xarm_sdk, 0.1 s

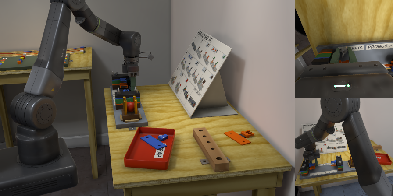R 524 238 853, 0 0 -100, -25 -97 0, 26. Base. Camera -15 -1214 1395, 36 86 -36, 92 -40 -2
arm.set_servo_cartesian([524.3, 238.3, 853.4, 179.9, 0.0, -14.6])
arm.set_gripper_position(201)
base.move(0.0, 0.0, 0.0)

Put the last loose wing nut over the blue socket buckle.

arm.set_servo_cartesian([523.8, 237.7, 853.8, 180.0, -0.1, -14.6])
arm.set_gripper_position(0)
base.move(-0.1, -0.1, 0.0)
